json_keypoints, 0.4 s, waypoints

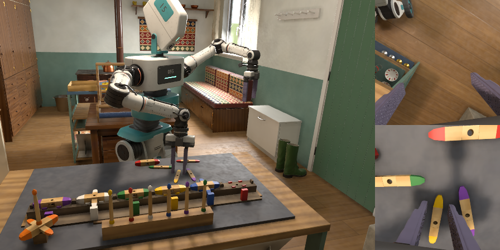R 425 -275 27, 10 -18 -98, 88 48 0, 40. L 440 419 259, 0 0 -100, 0 100 0, 128. Base. Camera 1126 -1214 630, -55 78 -31, 81 58 3
{"right": {"points": [413.7, -253.9, 144.5, 399.2, -289.6, 27.0, 451.6, -261.2, 27.0]}, "left": {"points": [439.8, 418.7, 378.6, 439.8, 492.7, 258.6, 440.0, 344.7, 258.6]}, "base": [0.0, 0.0, 0.000]}

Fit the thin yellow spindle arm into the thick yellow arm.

{"right": {"points": [413.8, -253.9, 144.7, 414.7, -281.2, 27.2, 436.3, -269.5, 27.2]}}
